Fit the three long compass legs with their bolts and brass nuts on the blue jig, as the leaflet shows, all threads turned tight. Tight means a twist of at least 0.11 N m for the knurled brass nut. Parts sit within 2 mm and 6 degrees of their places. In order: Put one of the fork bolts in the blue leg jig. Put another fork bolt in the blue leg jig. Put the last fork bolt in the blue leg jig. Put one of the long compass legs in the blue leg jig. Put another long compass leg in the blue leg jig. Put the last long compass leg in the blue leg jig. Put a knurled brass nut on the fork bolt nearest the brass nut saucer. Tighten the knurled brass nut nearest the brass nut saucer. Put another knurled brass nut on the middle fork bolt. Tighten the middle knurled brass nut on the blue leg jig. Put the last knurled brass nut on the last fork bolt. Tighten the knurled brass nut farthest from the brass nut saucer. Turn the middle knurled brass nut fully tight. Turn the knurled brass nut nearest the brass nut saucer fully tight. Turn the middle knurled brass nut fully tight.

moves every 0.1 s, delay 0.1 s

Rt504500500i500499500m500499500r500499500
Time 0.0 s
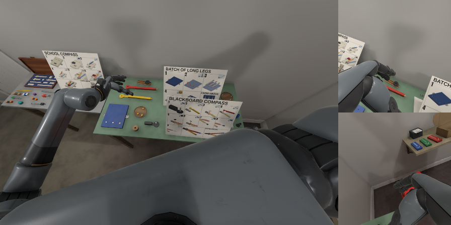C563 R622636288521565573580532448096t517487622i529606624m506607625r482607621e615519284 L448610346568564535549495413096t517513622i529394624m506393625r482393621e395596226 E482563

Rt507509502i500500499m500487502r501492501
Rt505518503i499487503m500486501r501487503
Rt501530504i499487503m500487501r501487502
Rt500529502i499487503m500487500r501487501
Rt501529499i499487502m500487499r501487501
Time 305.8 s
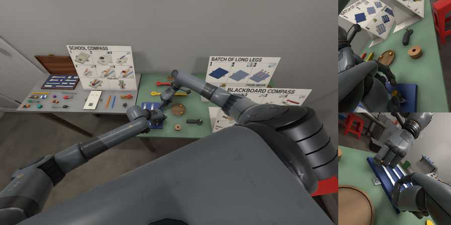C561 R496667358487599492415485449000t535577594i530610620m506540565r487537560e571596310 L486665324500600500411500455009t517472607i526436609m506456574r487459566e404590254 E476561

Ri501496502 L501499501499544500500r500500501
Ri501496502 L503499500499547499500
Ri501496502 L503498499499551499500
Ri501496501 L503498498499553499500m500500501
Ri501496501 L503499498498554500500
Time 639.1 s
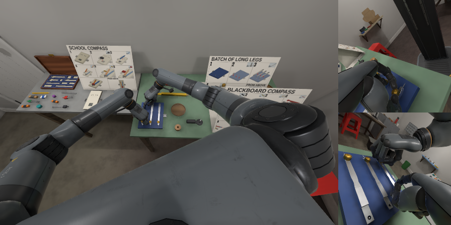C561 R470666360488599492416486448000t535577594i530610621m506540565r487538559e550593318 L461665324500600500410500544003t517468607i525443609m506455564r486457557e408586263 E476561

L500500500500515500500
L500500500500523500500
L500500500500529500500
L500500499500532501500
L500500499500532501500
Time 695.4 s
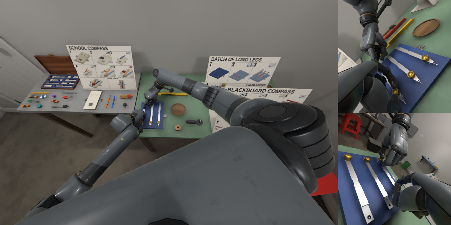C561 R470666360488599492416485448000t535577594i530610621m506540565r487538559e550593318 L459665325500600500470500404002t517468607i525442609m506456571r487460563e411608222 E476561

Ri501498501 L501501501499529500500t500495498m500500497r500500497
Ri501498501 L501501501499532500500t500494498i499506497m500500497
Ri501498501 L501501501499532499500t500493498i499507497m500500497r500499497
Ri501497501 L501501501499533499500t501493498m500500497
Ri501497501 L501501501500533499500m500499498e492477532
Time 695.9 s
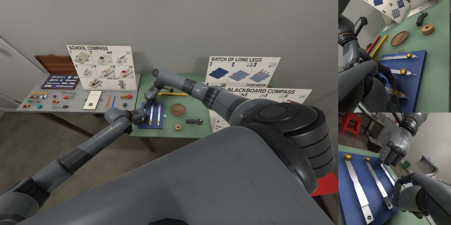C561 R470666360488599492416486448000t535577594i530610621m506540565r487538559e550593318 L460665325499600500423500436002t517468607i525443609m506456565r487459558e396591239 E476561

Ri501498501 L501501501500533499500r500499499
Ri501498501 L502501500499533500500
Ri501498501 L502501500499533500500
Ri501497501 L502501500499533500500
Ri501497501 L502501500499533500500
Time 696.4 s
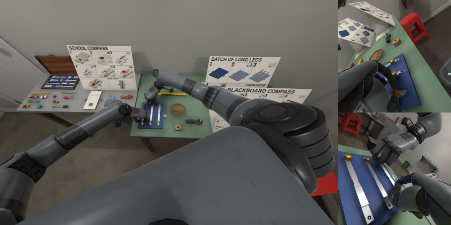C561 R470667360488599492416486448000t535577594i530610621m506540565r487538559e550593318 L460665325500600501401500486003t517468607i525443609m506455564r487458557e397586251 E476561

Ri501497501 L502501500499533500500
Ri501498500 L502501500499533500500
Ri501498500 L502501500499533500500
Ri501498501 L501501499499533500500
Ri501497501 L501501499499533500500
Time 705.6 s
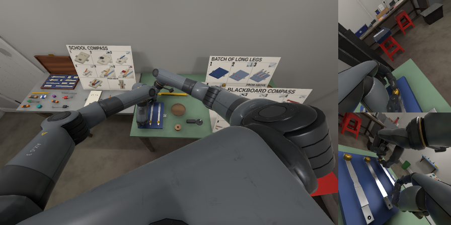C561 R470666360488599492416486448000t535577594i530610621m506540565r487538559e550593318 L461665323501600500504500600002t517468607i525443609m506455564r486457556e425578279 E476561

Ri501497501 L500501499500533501500i499508496e508493506
Ri501497501 L500501499500530500500
Ri501498501 L501501500500524500500
Ri501498501 L501501500500515501500
Ri501497501
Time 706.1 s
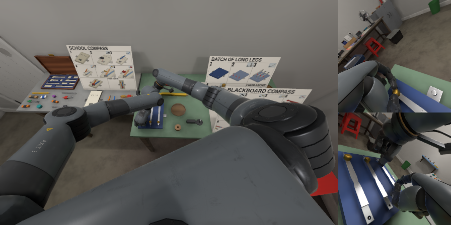C561 R470667360488599492416486448000t535577594i530610621m506540565r487538559e550593318 L460665322500600500554500584002t517468607i525443609m506455564r486457556e428575282 E476561

Ri501497501
Ri501497501
Ri501498501 Lt500495499
Ri501498501 Lt500497499i500504498
Ri501497501 Lt500501500i500499500
Ri501497500
Ri501497500 Lt500502500i500498500
Ri501498501 Lt500503500i500498500
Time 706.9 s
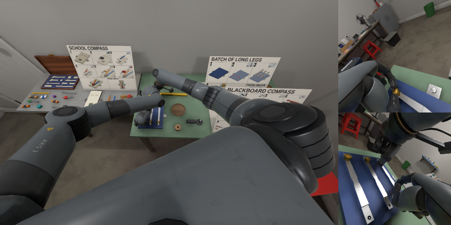C561 R470667360488599492416486448000t535577594i530610620m506540565r487538559e550593318 L460665322500600500555500584004t517468607i525441609m506455564r486457556e428575282 E476561

Ri501496501 Lt500504500i500497500
Ri501496502 Lt500502500i500497500
Ri501497501
Ri501497502 L500499500500493500500i500497500m500501504r500501504
Ri501497501 L500498501500482500500t500500501i500498500m500501507r500501505
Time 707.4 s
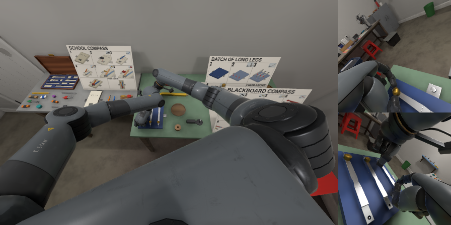C561 R470667360488599492416486448000t535577594i530610620m506540565r487538559e550593318 L461665322500600500552500586009t517471607i525437609m506456565r487458557e428576282 E476561

Ri501497501 L500498502500468500500m500501507r500501505
Ri501497501 L501500502500457500500m500500506r500501505
Ri501497501 L500501502500451499500m500500504r500501505e487505493
Ri501497501 L500500502500450499500
Ri501497501 L500499502500450500500m500500502
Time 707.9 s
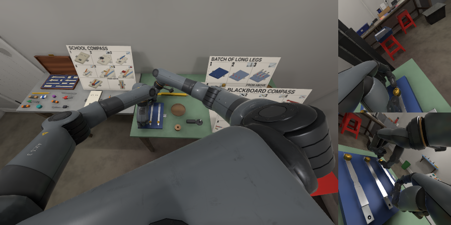C561 R470667359488599492416485448000t535577594i530610620m506540565r487538559e550593318 L461665323500600500477500597009t517472608i526436609m506457574r487460566e423579278 E476561

Ri501497501 L500500502500449500500r500500501
Ri501497501 L499500502501449499500e462506474
Ri501497502 L498500502501450499500
Ri501497502 L498500501501449499500
Ri501497501 L498501501501449500500
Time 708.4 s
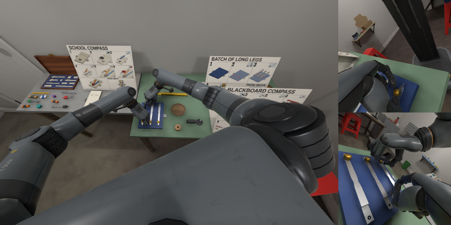C561 R470666360488599492416485448000t535577594i530610621m506540565r487538559e550593318 L461665325499600500407499537009t517472608i526436609m506457575r487460566e405582263 E476561

Ri501497501 L498500501501449500500e469502462
Ri501497501 L498500501501450500500
Ri501497501 L498501500501451500500
Ri501497501 L500500499502453499500
Ri501497501 L501499498502454499500e503529454
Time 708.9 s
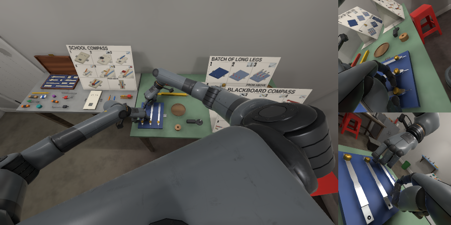C561 R470666359488599492416485448000t535577594i529610621m506540565r487538559e550593318 L459665325499600499415499448009t517472608i526436609m506457575r487460566e393585244 E476561

Ri501497501 L501500498502455500500
Ri501497501 L500501498502456501500
Ri501498501 L500500499502463501500
Ri501498500 L500500500501472501500
Ri501498500 L500500500501485501500
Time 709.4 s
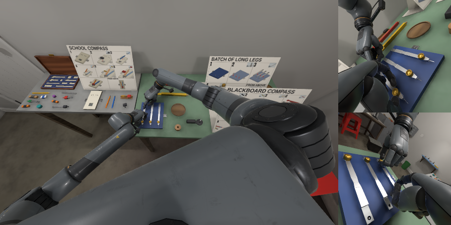C561 R470667360488599492416485448000t535577594i530610621m506540565r487538559e550593318 L459665325500600499470499405009t517472608i526436609m506457575r487460566e406604225 E476561

Ri501498500
Ri501497501
Ri501496502
Ri501496502 Lt500496500i499504500
Ri501497502 Lt500495500i499505500
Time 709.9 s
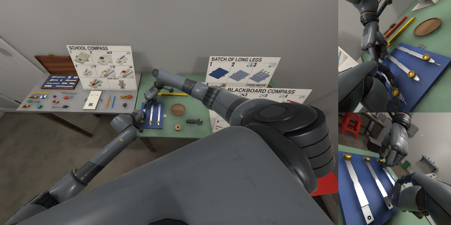C561 R470667360488599492416486448000t535577594i530610621m506540565r487538559e550593318 L459665325500600500474500403008t517471608i525437609m506457575r487460566e408605224 E476561

Ri501497501 Lt500496500i499505500
Ri501497501 Lt500501500i499505500
Ri501497501 Li500501499
Ri501497501 Lt501497498i500505497m500500498r500500499
Ri501497501 Lt501492496i499506495m500500497r500500497
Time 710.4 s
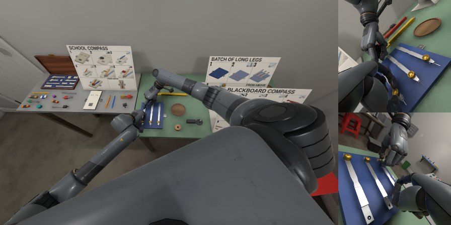C561 R470667360488599492416485448000t535577594i530610621m506540565r487538559e550593318 L459665325500600500474500403003t517469607i525442608m506457574r487460566e408605224 E476561

Ri501497501 Lt501495498i500505498m500500497
Ri501497501 L500500500500502500500t501495498i500506497m500500497r500500497
Ri501497501 L501500501500509500500m500500497r500500497
Ri501497501 L501500501500516500500m500500497r500500497
Ri501497501 L501501501500523500500t501494498m500500497r500500497
Ri501497501 L501501501500529499500i500507497m500500497r500500497
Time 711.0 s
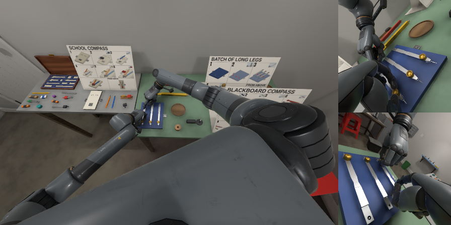C561 R470667360488599492416486448000t535577594i529610621m506540565r487538559e550593318 L459665325499600500462500408002t517468607i525442609m506457569r487459561e404602226 E476561

Ri501498501 L501501501499531499500t501493498m500500497
Ri501498501 L501501501499530499500t501491497i499509496m500500497r500499498
Ri501498501 L501501500499530500500t501490496i499510495
Ri501498501 L501501500499531500500t502488495i499511494m500499498r500499499
Ri501497501 L501501500499531500500t502487494i499512493r500499499
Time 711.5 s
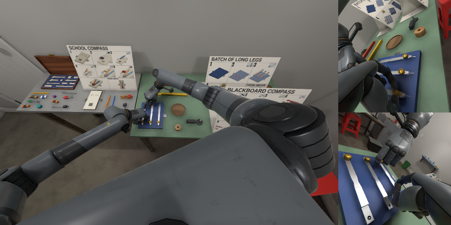C561 R470667360488599492416486448000t535577594i530610621m506540565r487538559e550593318 L460665325500600501419500441002t517468607i525443609m506457565r487459558e393586242 E476561

Ri501497501 L501501500499531500500m500499499r500499499
Ri501497501 L501501500499531499500r500499499
Ri501497501 L501501500499531499500
Ri501497501 L502501500499531500500
Ri501498501 L502501500499531500500
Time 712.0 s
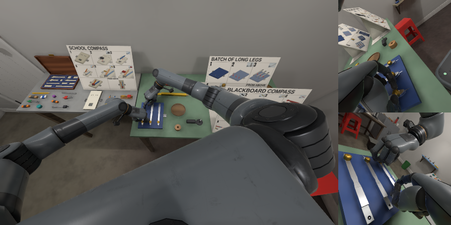C561 R470667360488599492416486448000t535577594i530610621m506540565r487538559e550593318 L460665325500600501400500501003t517468607i525443609m506455564r486457556e398580258 E476561

Ri501498501 L501501500500531500500
Ri501498501 L501501500500531500500
Ri501497501 L501501500499531500500
Ri501497501 L501501500499531501500
Ri501498500 L502501500500531501500
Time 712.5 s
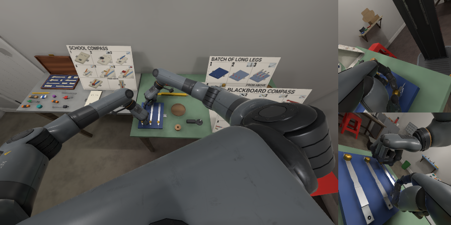C561 R470667360488599492416486448000t535577594i530610621m506540565r487538559e550593318 L461665324501600500413501550003t517468607i525443609m506455564r486457556e407580267 E476561

Ri501498500 L501501500500531501500
Ri501498501 L501501500499531500500
Ri501497501 L501501500499531501500e524495517
Ri501497501 L501501500500532501500
Ri501498501 L501501500500532500500
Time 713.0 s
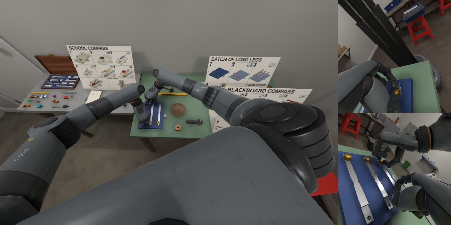C561 R470666360488599492416486448000t535577594i530610621m506540565r487538559e550593318 L461665324501600500454500589003t517468607i525443609m506455564r486457556e419578277 E476561

Ri501498501 L501501500500531500500
Ri501498501 L501500500500531501500
Ri501498501 L501500500500531501500e513495507
Ri501498501 L501501500500529501500
Ri501497501 L501501500500524501500
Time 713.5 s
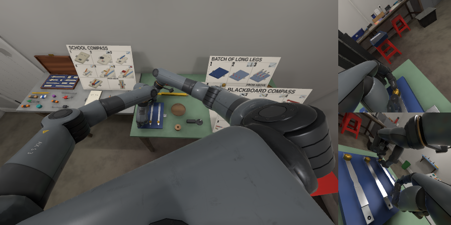C561 R470666360488599492416486448000t535577594i530610621m506540565r487538559e550593318 L461665323501600500510500599002t517468607i525443609m506455564r486457556e427576281 E476561

Ri501497501 L501501500500518500500
Ri501497501 L501501501500510500500
Ri501498501
Ri501498501
Ri501498501
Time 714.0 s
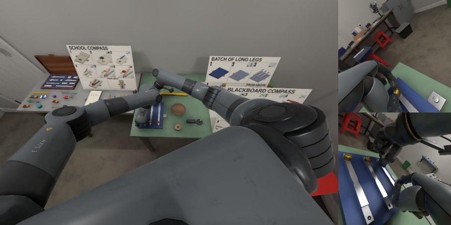C561 R470666360488599492416486448000t535577594i530610621m506540565r487538559e550593318 L460665323500600499536500593002t518468607i525443609m506455564r486457556e428575282 E476561

Ri501498501 Lt500492497i499509495
Ri501498501 Lt500498499i500502499
Ri501498501 Lt500501500i500499500
Ri501498500 L501501501t500502500i500498500
Ri501498500 Lt500503500i500498500
Ri501498500 Lt500504500i500498500
Ri501497501 Lt500506500i501492499m500501503r500501502
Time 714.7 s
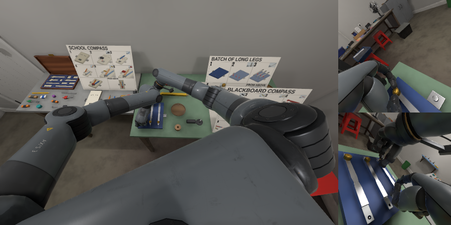C561 R470666360488599492416486448000t535577594i530610620m506540565r487538559e550593318 L461665323500600500536500593005t518470607i525440610m506455564r486457556e428576282 E476561

Ri501497501 L500500500t500504500i501492499m500500506r500502506
Ri501497501 Li501495500m500500506r500503507
Ri501497501 Li500499500m500500506r500501506
Ri501496502 L500499500500497500500i500501500m500500505r500500504
Ri501496502 L500496501500489500500t500500501m500500504r500500503
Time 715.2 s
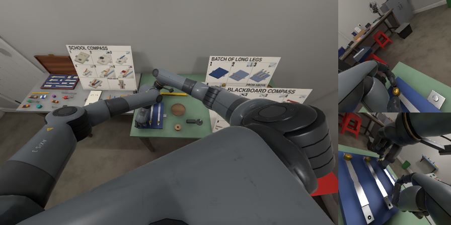C561 R470666359488599492416486448000t535577594i530610620m506540565r487538559e550593318 L461665323500600500535500594013t518474607i526433609m506456572r487460565e428576282 E476561

Ri501497502 L500493501500480500500i500501500
Ri501497501 L500492501500471500500e489498497
Ri501497501 L501493501500464500500m500500501e485499495
Ri501497501 L500493502500461500500e480500492
Ri501497501 L500493502500461500500
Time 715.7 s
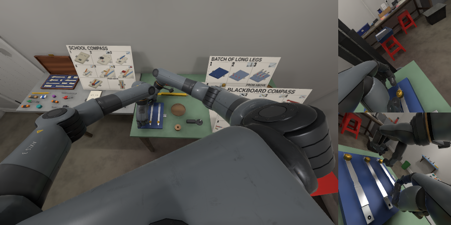C561 R470666359488599492416485448000t535577594i530610621m506540565r487538559e550593318 L461662323500600500488500599013t517474608i526434609m506456575r487460566e424575280 E476561

Ri501497501 L500492502500462500500
Ri501497501 L499493502500462499500
Ri501497501 L499492502501461499500
Ri501497501 L499493501501463500500e470499479
Ri501497501 L499496501500470500500e477498482
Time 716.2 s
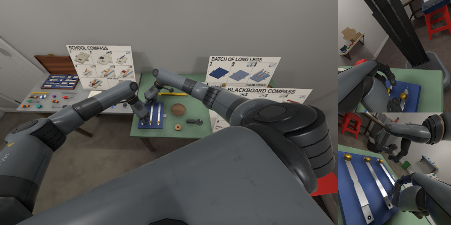C561 R470666359488599492416485448000t535577594i530610621m506540565r487538559e550593318 L461657324500600500425499566013t517474608i526434609m506456575r487460566e410577272 E476561

Ri501497501 L499498501500479499500e485500486
Ri501497501 L500499500500490499500
Ri501497501 L500500500
Ri501497501
Ri501497501 L500501500500500500500
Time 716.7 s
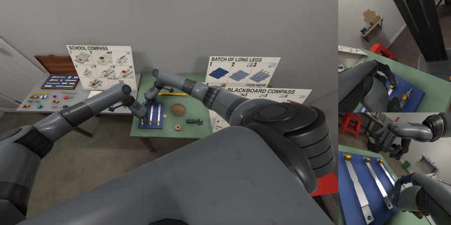C561 R470667360488599492416485448000t535577594i530610621m506540565r487538559e550593318 L461657324500600500410500545013t517474608i526434609m506456575r487460566e402576266 E476561

Ri501497501 L500500500
Ri501497501
Ri501497501
Ri501497501
Ri501497501 L499500500
Ri501497501
Ri501497501 L499501500
Ri501497501
Ri501497502
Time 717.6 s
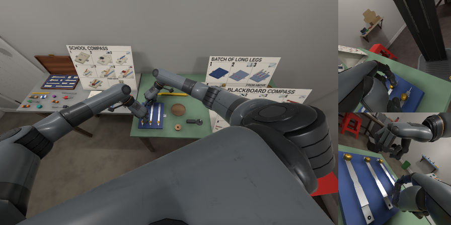C561 R470667359488599492416486448000t535577594i530610620m506540565r487538559e550593318 L460657324500600500410500544013t517474608i526434609m506456575r487460566e402576266 E476561

Ri501497502
Ri501497501 Lt500501501i500498503
Ri501498501 Lt499508509i501488512
Ri501498501 Lt499521515i502474516
Ri501497501 Lt500533512i503470511
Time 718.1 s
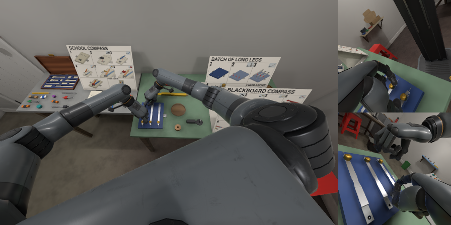C561 R470667360488599492416485448000t535577594i530610621m506540565r487538559e550593318 L460657324500600500410500544029t516483617i527420622m506456575r487460566e402577266 E476561

Ri501497501 Lt501527505i502478502
Ri501497501 Lt501517500i501488498
Ri501498501 Lt500507499
Ri501498500 Lt500504499
Ri501498500
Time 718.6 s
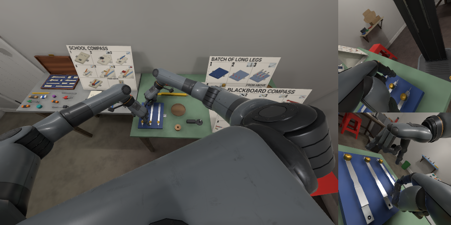C561 R470667360488599492416485448000t535577594i530610621m506540565r487538559e550593318 L460657324500600500410500544069t517512622i529397625m506456575r487460566e402577266 E476561

Ri501498500 Lt500501500i500501500
Ri501497501 Lt500494502i500506501
Ri501497501 Lt500489502i499510500
Ri501497502 Lt500488501i499508499
Ri501496502 Lt500488500
Ri501497501 Lt500490499i500506499
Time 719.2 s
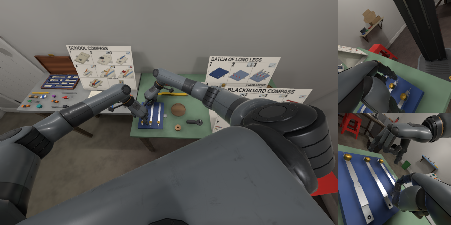C561 R470667360488599492416486448000t535577594i530610620m506540565r487538559e550593318 L460657324500600500410500544051t517501624i527410625m506456575r487460566e402577266 E476561

Ri501497501 Lt500489500i499510500
Ri501497501 Lt500488500i499512500
Ri501497501 Lt500488500i499512500
Ri501497501 Lt500490500i499512500
Ri501497501 Lt500493500i499511500
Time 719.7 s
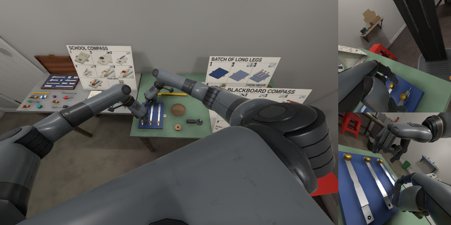C561 R470667360488599492416486448000t535577594i530610620m506540565r487538559e550593318 L460657324500600500410500544027t517483624i526425625m506456575r487460566e402577266 E476561

Ri501497501 Lt500493500i500506500
Ri501497501 Lt500501500i500503500
Ri501497501 Lt500492498i499512497m500500498r500500499
Ri501497501 Lt500498500i500502500m500501500r500500501
Ri501497501 Lt499496500
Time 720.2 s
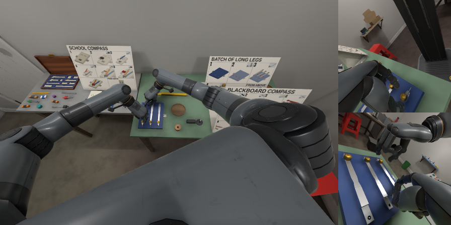C561 R470667360488599492416486448000t535577594i530610620m506540565r487538559e550593318 L460657324500600500410500544011t517475623i525439624m506456574r487460566e402577266 E476561

Ri501497502 Lt500497500i500501500r500500501
Ri501497502 L500500500500494500500t500498500i500498500
Ri501497501 L499500500500487500500m500499500
Ri501496501 L498501500500478500500
Ri501497501 L498501501500471500500
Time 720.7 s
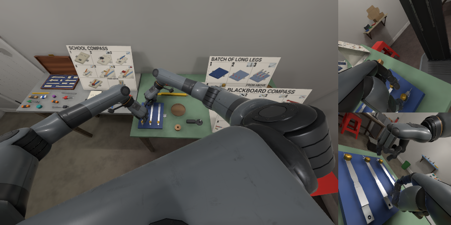C561 R470667359488599492416485448000t535577594i530610621m506540565r487538559e550593318 L460657324500600500405500532010t517473623i525435625m506456575r487460567e399577262 E476561

Ri501497501 L498501500500468500500e481498478
Ri501497501 L498500500501467500500
Ri501497501 L499501500501466500500
Ri501497501 L499501500501466500500
Ri501497501 L499501500501471500500
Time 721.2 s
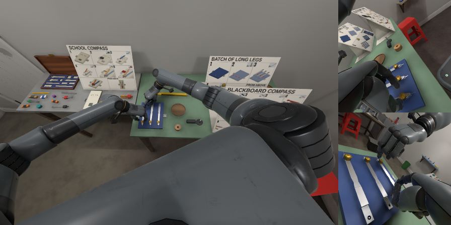C561 R470666360488599492416485448000t535577594i530610621m506540565r487538559e550593318 L459657325499600500404499472011t517473623i525435625m506456575r487460567e390577250 E476561

Ri501497501 L500501500501478500500
Ri501497501 L500504500501487500500
Ri501497501 L500508500500494500500
Ri501497501 L500510500
Ri501497501 L500510500
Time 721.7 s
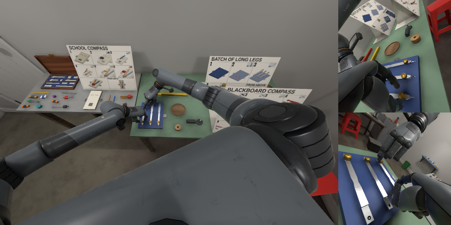C561 R470666360488599492416485448000t535577594i529610621m506540565r487538559e550593318 L459659325500600500416500446011t517473623i525435625m506456575r487460567e390580245 E476561

Ri501497501 L500508500
R501503500i501497501 L500506500
Ri501497501 L500504500
R500503500i501497501 L500502500
Ri501497501 L500501500
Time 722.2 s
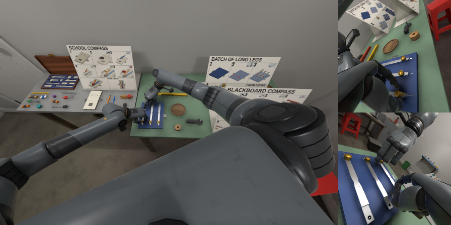C561 R470667360488599492416485448000t535577594i530610620m506540565r487538559e550593318 L459663324500600500416500446011t517473623i525435625m506456575r487460567e391582245 E476561

Ri501497501
Ri501497502
Ri501497502
Ri501496502 Li500501500
Ri501497501 Lt500496500i500504500
Ri501496501 L499500501i500504500
Ri501497501 Lt500496500i500505500
Ri501497501 Lt500497500i500505500
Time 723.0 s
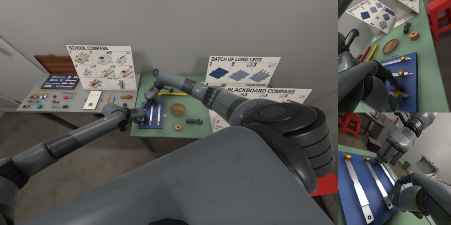C561 R470667360487599492416485448000t535577594i530610621m506540565r487538559e550593318 L459663325500600500416500446006t517469623i525438625m506456575r487460567e391582245 E476561

Ri501497501 Lt500497500i500505500
Ri501497501 Lt500499500i500502500
Ri501497501 Lt501488496i499512495m500500498r500500498
Ri501496501 Lt502477491i498523489m500500497r500500497
Ri501496501 Lt504471487i498528484m500500497r500500497
Ri501496501 Lt505473488i498527485m500500497r500500497
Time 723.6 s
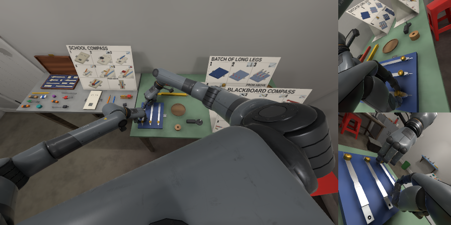C561 R469667360487599492416485448000t535577594i530610620m506540565r487538559e550593318 L459663325500600500416500446001t516466623i524443625m506456573r487460565e391582245 E476561

Ri501497501 Lt506472488i498528485m500500497r500500497
Ri501496501 Lm500500497r500500497
Ri501496502 Lm500500497r500500497
Ri501496502
Ri501496502 L499500501500502500500t508472488m500500497r500499497
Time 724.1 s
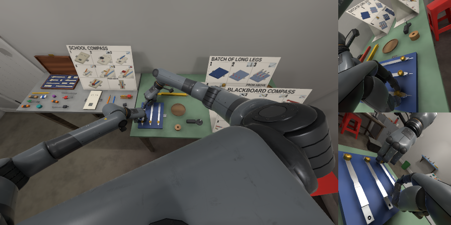C561 R469667360487599492416485448000t535577594i530610620m506540565r487538559e550593318 L459663324500600500416500446000t514465622i524443624m506456568r487460560e391582245 E476561

Ri501496502 L499500501500505500500
Ri501496501 L499500501500507500500m500500497
Ri501496501 L499500501500508500500t508472488r500499499
Ri501496501 L500500501500508500500
Ri501497501 L500500501500507500500
